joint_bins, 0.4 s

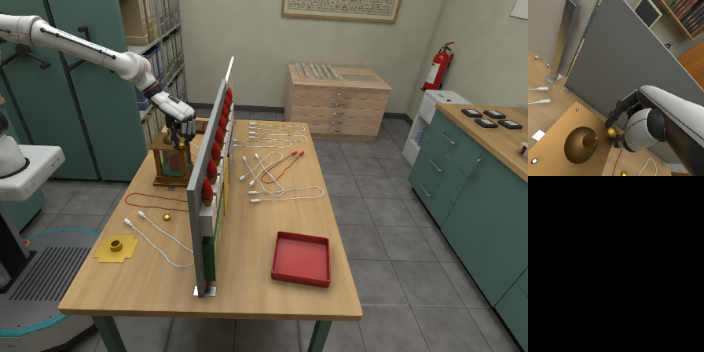R joints -2 20 90 -20 41 -4, 744 13 193, -3 -9 -100, 100 -1 -3, 0, tips 2 51 177, 39 80 178, 8 62 100, -14 57 89, -30 58 80. Torso joints 471. Base. Camera 993 -990 753, 5 82 -57, 100 -2 6

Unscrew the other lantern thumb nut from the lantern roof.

128 128 128 128 128 128 29 143 120 128 114 136 128 128 128 128 128 128 128 128 128 128 128 128 128 128
